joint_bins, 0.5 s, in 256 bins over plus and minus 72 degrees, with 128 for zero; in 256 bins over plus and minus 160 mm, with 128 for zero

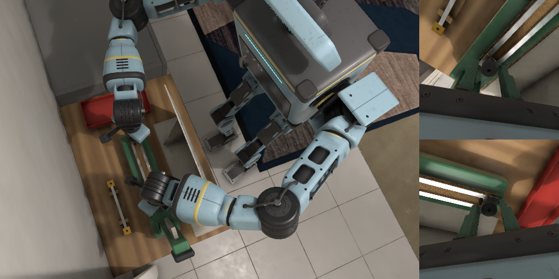R joints 96 22 -86 87 -102 88 47, 514 -84 108, 0 1 -100, 30 -95 -1, 36. L joints 115 21 -116 78 -80 69 -19, 557 138 107, 0 2 -100, -96 -30 -1, 36. Torso joints 464. Base. Camera 637 288 1264, -27 -19 -94, -83 55 12

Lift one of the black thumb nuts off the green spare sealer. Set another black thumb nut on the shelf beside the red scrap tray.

123 128 136 128 123 133 234 84 124 130 135 128 123 133 22 84 128 128 128 128
